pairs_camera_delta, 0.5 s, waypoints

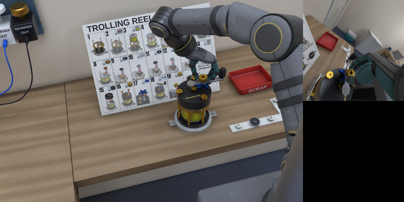R 150 -72 998, 6 71 71, 99 4 -12, 19, tips 12 23 104, 20 55 105, 5 55 105. Base. Camera 1658, -6 -71 -70

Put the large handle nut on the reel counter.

position x=+0 y=-1 z=-1 rotation rx=-3.0 ry=-37.7 rz=-37.4 grip=-15 thumb thumb_x=+1 thumb_y=+13 thumb_z=-3 index index_x=-1 index_y=-5 index_z=-1 middle middle_x=+0 middle_y=-5 middle_z=-1 | base forward=+0 left=+0 turn_left=+0.0
